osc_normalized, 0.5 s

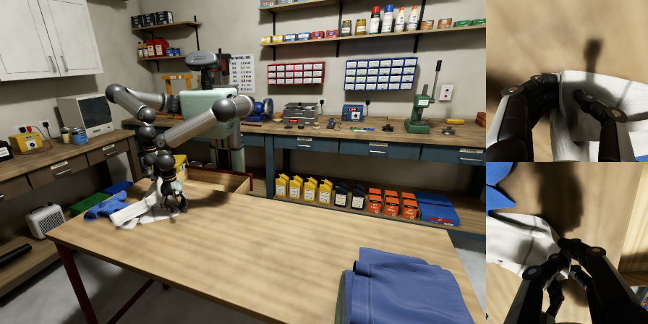R 483 -71 944, -1 0 -100, -100 -1 1, 0, tips 0 -5 145, 23 -5 144, 0 10 149, -23 -5 144. L 567 96 856, -2 1 -100, 79 -62 -2, 25, tips 0 18 141, 23 -24 145, 0 -24 145, -23 -24 145. Base. Camera 1318 817 1463, -83 -41 -37, -42 91 -5

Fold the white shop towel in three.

[0.000, 0.000, 0.000, 0.000, 0.000, 0.000, 1.00, 0.000, 0.000, 0.000, 0.000, 0.000, 0.000, 0.000, 0.000, 0.000, 0.000, 0.000, 0.000, 0.023, -0.018, -0.005, 0.000, 0.000, 0.000, 0.84, 0.000, -0.016, 0.004, 0.000, 0.028, 0.004, 0.000, 0.031, 0.001, 0.000, 0.030, 0.000, 0.000, 0.000, 0.000]
